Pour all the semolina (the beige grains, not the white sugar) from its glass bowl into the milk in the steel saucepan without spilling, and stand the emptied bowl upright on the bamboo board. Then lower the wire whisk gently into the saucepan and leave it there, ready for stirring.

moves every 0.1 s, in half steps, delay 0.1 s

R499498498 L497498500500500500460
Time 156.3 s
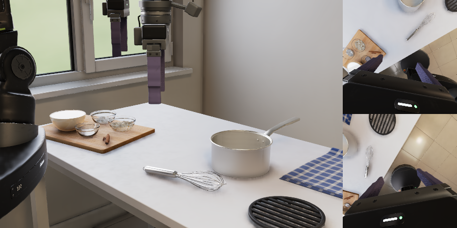C515 R492551480500600500494500400110e420473438 L463540575500600500494500400110e386467540

L495504504502502499460
L494512512500504497460
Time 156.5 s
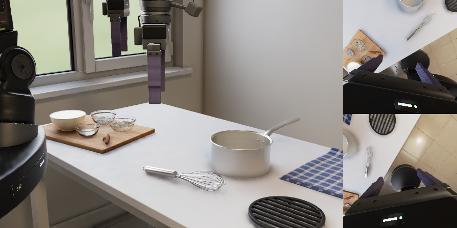C515 R492551480500600500494500400110e420473438 L463540575500600500494500400110e386467540

L491524527501506494500
L486538547504510492460
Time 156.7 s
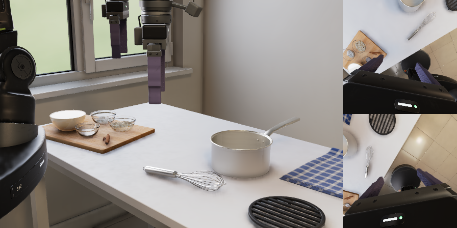C515 R492551480500600500494500400110e420473438 L462542577501600500492500400102e386467540

L482550562507514489460
L479560574507516487460
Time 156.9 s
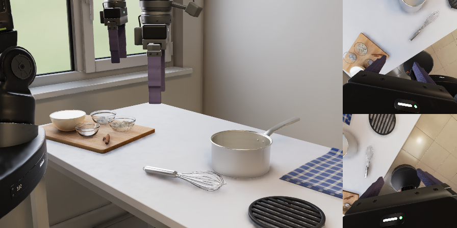C515 R492551480500600500494500400110e420473438 L461547583505600502488502401084e385467540

L479564580506518485460
L479566580508518484463
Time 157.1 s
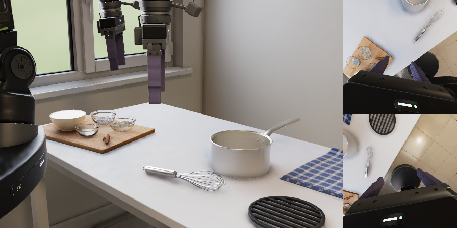C515 R492551480500600500494500400110e420473438 L459554591510599503482505402066e385467541

L479566580509518485500
L477566578509518485500
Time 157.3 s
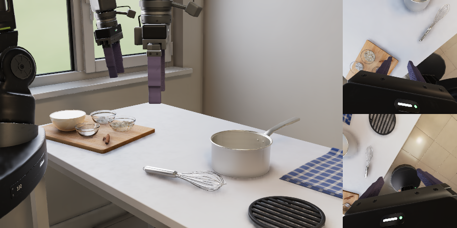C515 R492551480500600500494500400110e420473438 L457562600516599505475508404048e385467544

L477566578507518487500
L477566581509518485500
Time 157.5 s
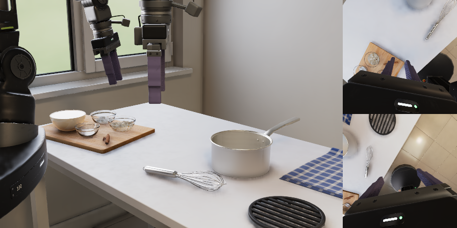C515 R492551480500600500494500400110e420473438 L455569609521598505469512406034e387468548

L479566580509518485500
L477566578509518485500
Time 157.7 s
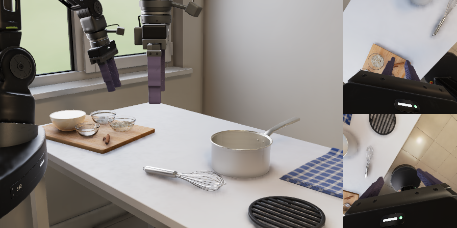C515 R492551480500600500494500400110e420473438 L453575616526596506464515408034e389469554

L479564577509518485500
L479564577507516487500
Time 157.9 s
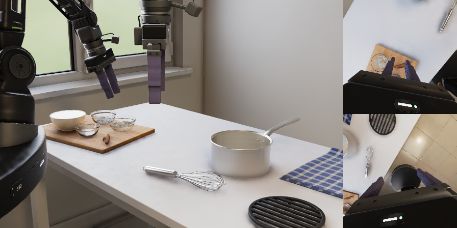C515 R492551480500600500494500400110e420473438 L450584627532594506458521412034e393471560

L480564572507514487500
L481562563507514487500
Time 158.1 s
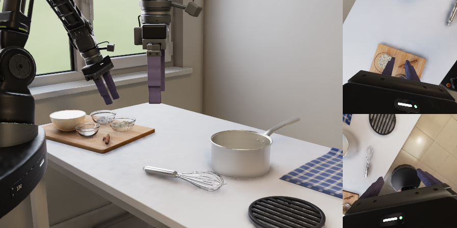C515 R492551480500600500494500400110e420473438 L449590633536593506454523414034e398474567

L484556551507512489500
L490548539505508494500e519538551
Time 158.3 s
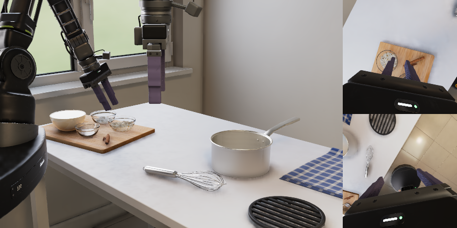C515 R492551480500600500494500400110e420473438 L446598642541591506450528418034e404478575

L494536525503506495500
L495522516503504495500
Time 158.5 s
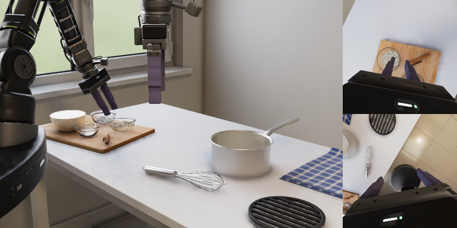C515 R492551480500600500494500400110e420472438 L445604645543590506448530420034e406483580

L499510508
hold
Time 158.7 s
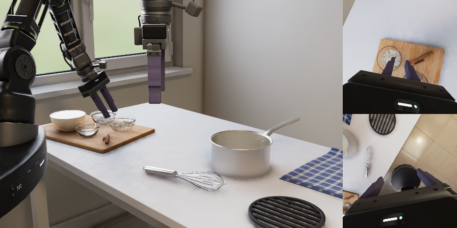C515 R492551480500600500494500400110e420472438 L445606647545589506447532421034e407485583

L499500498
hold
hold
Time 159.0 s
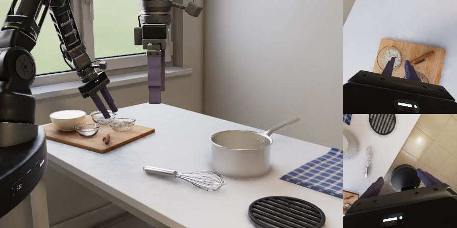C515 R492551480500600500494500400110e420472438 L445606647545589506448532421034e407485584

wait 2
L498496497
hold
L498496497
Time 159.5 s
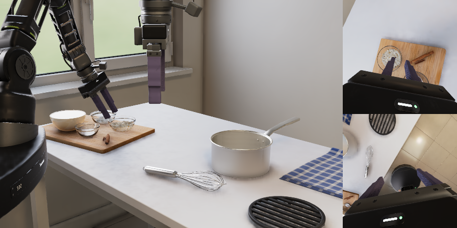C515 R492551480500600500494500400110e420472438 L445606647545589506448532421034e407485583

hold
hold
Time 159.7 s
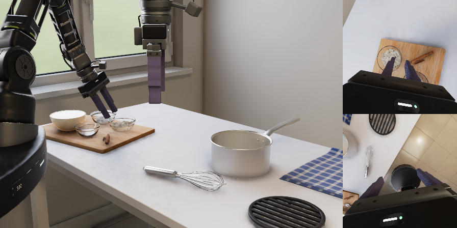C515 R492551480500600500494500400110e420472438 L445606647545589506448532421034e407485583

L499502498
L500508500
L501514502
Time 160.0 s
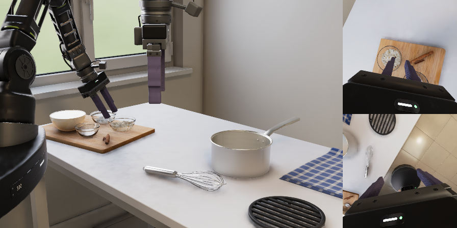C515 R492551480500600500494500400110e420472438 L445606647545589506448532421034e407485583

L503520500
L504524499
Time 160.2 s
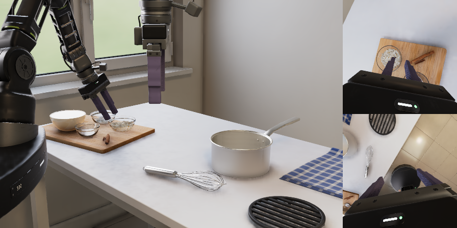C515 R492551480500600500494500400110e420472438 L445608647545589506448532421034e407486585

L503524500
L504522502
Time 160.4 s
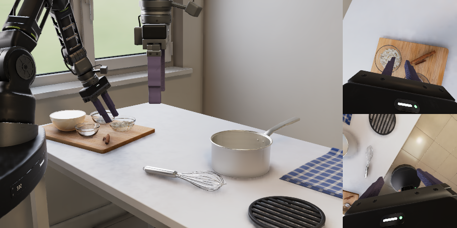C515 R492551480500600500494500400110e420472438 L446611647545589506448532421034e408488586

L503522500
L503516500
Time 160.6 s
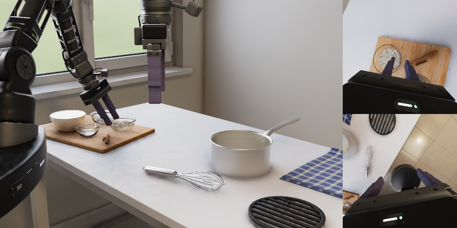C515 R492551480500600500494500400110e420472438 L446614648545589506448532421034e409490588

L500510500
hold
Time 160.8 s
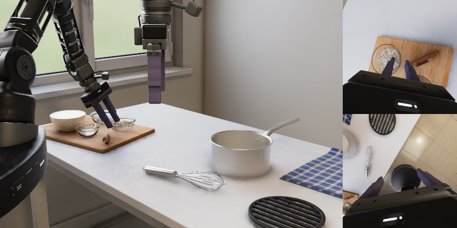C515 R492551480500600500494500400110e420472438 L447616648545589506448532421034e410491589

hold
hold
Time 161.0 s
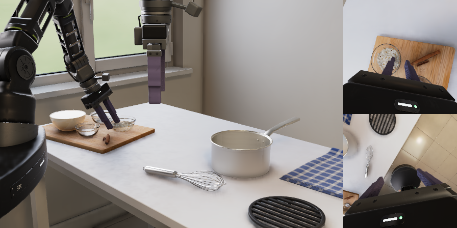C515 R492551480500600500494500400110e420472438 L447616648545589506448532421034e410491589

L499498498500500500466
hold
hold
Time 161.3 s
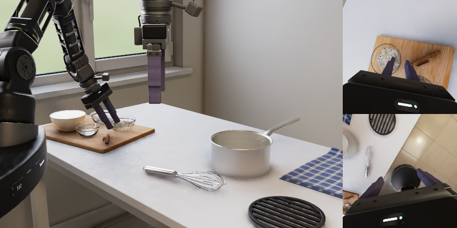C515 R492551480500600500494500400110e420472438 L447616648545589506448532421034e410491589

hold
hold
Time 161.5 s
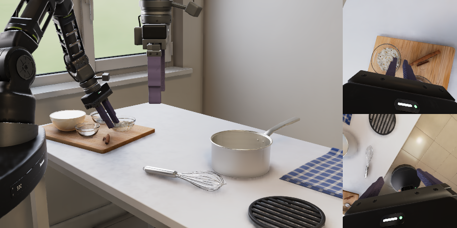C515 R492551480500600500494500400110e420472438 L447616648545589506448532421021e410491589

hold
hold
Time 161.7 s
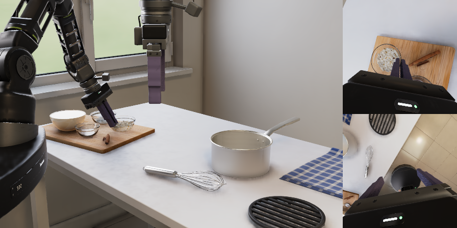C515 R492551480500600500494500400110e420472438 L447616648545589506448532421006e410491589

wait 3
L499490498
L500482497500498500500
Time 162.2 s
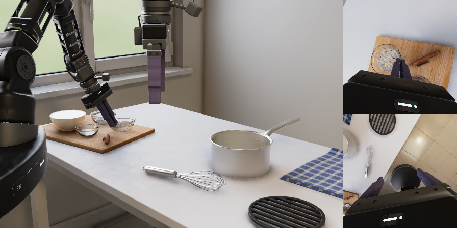C515 R492551480500600500494500400110e420472438 L447616648545589506448532421005e410491589

L502468496502496499500
L503456495502496499500
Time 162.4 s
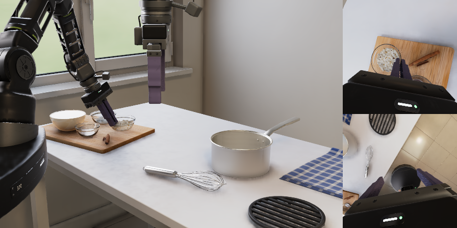C515 R492551480500600500494500400110e420472438 L447615648544589506448531420005e410490588

L508444491499494498500
L515442483499492498500
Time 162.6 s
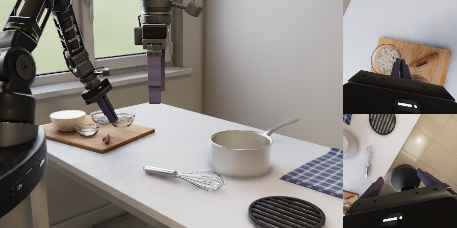C515 R492551480500600500494500400110e420472438 L447611647544589507450532420005e409488586

L526448475502490499500
L539456465502488499500
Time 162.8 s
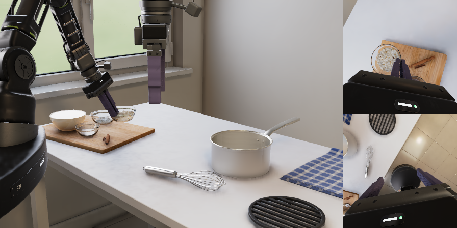C515 R492551480500600500494500400110e420472438 L449606646544589508452531418005e407484582

L553466454500484500500
L563478444500482500500
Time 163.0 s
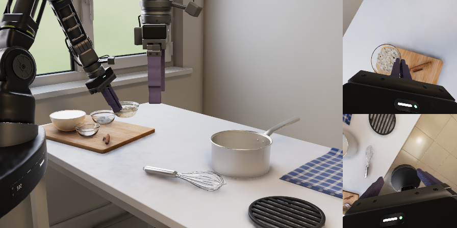C515 R492551480500600500494500400110e420472438 L453600642544589511456532416005e406480577

L572486436502482499500
L575488434502482499500
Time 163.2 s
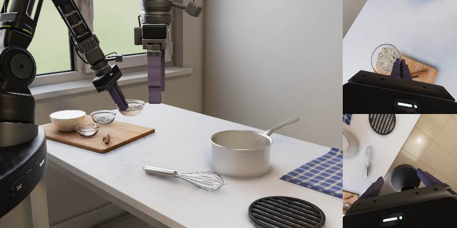C515 R492551480500600500494500400110e420472438 L460598636543589514462532413005e405477573

L569490436500482500500
L564492440499482498500
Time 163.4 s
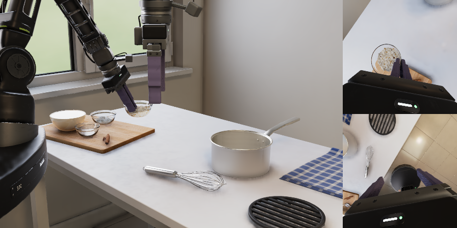C515 R492551480500600500494500400110e420472438 L469597629542589517468532411005e404476570

L563490444500482497500
L561490445500484497500
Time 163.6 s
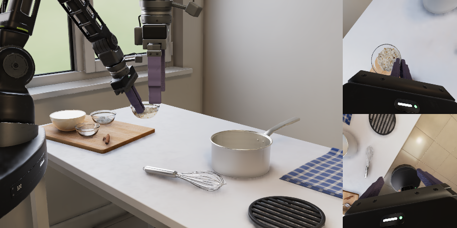C515 R492551480500600500494500400110e420472438 L476597623540589520475532409005e405475569

L561490445500484500500e532498480
L563492441500482500500
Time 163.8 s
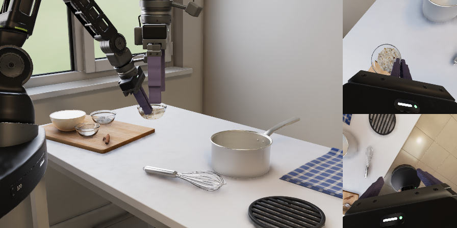C515 R492551480500600500494500400110e420472438 L481596618540589522479532408005e407475568

L574488432502478499500
L577486433502478499500
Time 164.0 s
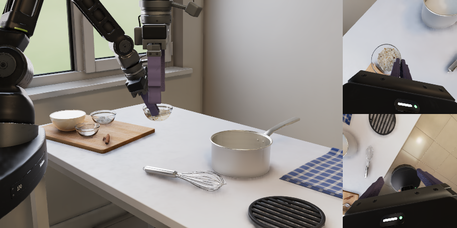C515 R492551480500600500494500400110e420473438 L487596613538589523484531406005e412475565

L578488431502480499500
L577490430502480499500
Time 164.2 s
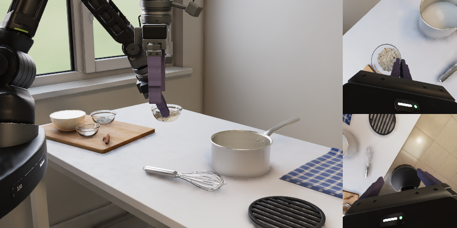C515 R492551480500600500494500400110e420473438 L498595603535589528494531405005e419475560

R496500498 L577490430502480499500
L575490431500480497500
